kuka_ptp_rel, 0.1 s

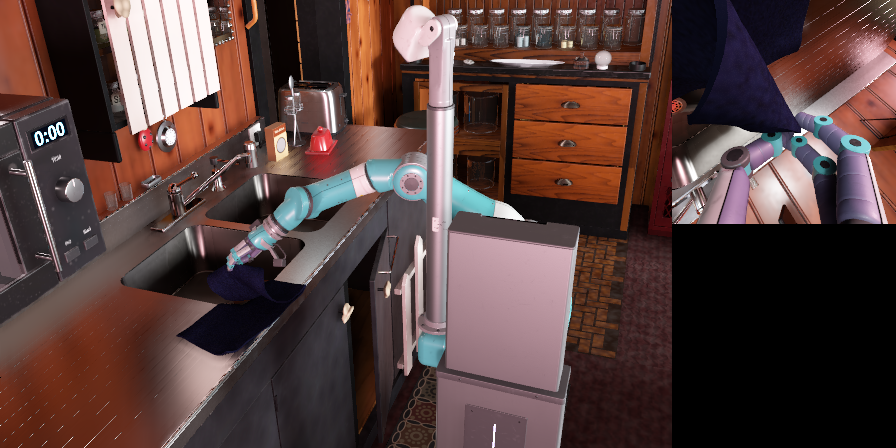R joints -102 50 64 33 25 -98, -132 629 1054, -38 69 -62, -82 6 57, 0, tips 0 2 120, 10 16 122, -10 -2 122. Torso joints 582. Camera -1278 -195 1839, 81 38 -45, 40 -91 -7

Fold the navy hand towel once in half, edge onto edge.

PTP_REL {A1 -0.16, A2 0.95, A3 -0.35, A4 3.00, A5 -0.23, A6 -2.39}
GRIP(0.2)
